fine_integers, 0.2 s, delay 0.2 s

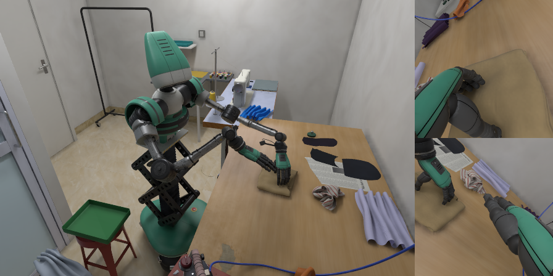R 575 -104 996, 6 2 -100, 95 30 6, 30, tips 55 104 74, 27 143 97, 5 153 102, -18 145 98, -40 123 85. L 662 101 827, -1 0 -100, -47 88 1, 85, tips 15 3 124, 21 -97 125, 4 -97 125, -13 -98 121, -28 -98 106. Base. Camera 853 -1048 1731, -41 76 -51, 88 47 -1
57513,-10350,99589,18348,25089,827,2972,5518,10368,7411,2693,14347,9701,455,15334,10194,-1782,14463,9751,-3994,12309,8529,66190,10127,82747,7533,-30411,-48,8502,1493,313,12424,2094,-9680,12536,424,-9698,12537,-1258,-9753,12124,-2757,-9779,10567,0,0,0

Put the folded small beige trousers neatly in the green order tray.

57554,-10333,99564,18347,25089,817,2932,5492,10393,7422,2679,14280,9703,385,15269,10261,-1790,14461,9753,-3995,12306,8533,66211,10127,82307,7522,-30405,-71,8488,1442,287,12424,2012,-9700,12535,324,-9698,12536,-1263,-9738,12126,-2746,-9809,10613,1,11,3
